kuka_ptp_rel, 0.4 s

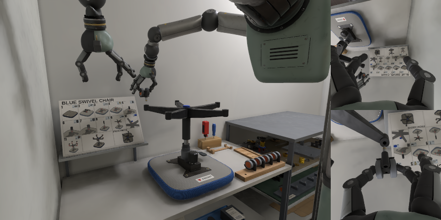R joints 112 1 -126 62 -64 11 87, 741 -83 510, 39 -15 -91, 41 91 3, 42, tips 0 -30 144, 23 78 145, 0 29 146, -23 77 145. L joints 136 66 -124 112 -69 17 11, 537 324 580, 28 -23 -93, 60 80 -2, 86, tips 0 52 145, 23 -103 129, 0 -51 147, -23 -103 129. Torso joints 846. Base. Camera -3 666 568, 61 -77 -17, -78 -62 -2

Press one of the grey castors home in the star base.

R: PTP_REL {A1 -0.36, A2 -0.19, A3 -0.03, A4 -0.27, A5 -0.01, A6 -0.15, A7 0.21}
R: GRIP(27.3)
L: GRIP(85.1)
